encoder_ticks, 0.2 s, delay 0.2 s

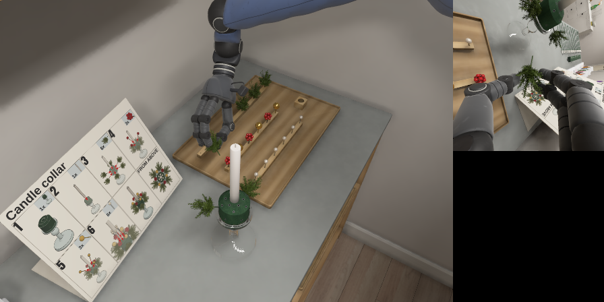R joints 82 48 -112 61 -65 56 25, 789 -418 168, -23 71 -66, 28 70 65, 30, tips 0 -28 176, 15 28 177, -15 22 178. Torso joints 919. Base. Camera 370 175 898, 36 -58 -73, -85 -53 0
2976,2593,778,2741,1303,2686,2335,30,0,-28,176,15,28,177,-15,22,178,919,0,0,2048

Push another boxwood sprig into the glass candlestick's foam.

2953,2509,633,2660,1386,3014,2130,15,0,-24,175,15,25,177,-15,19,177,919,0,0,2048
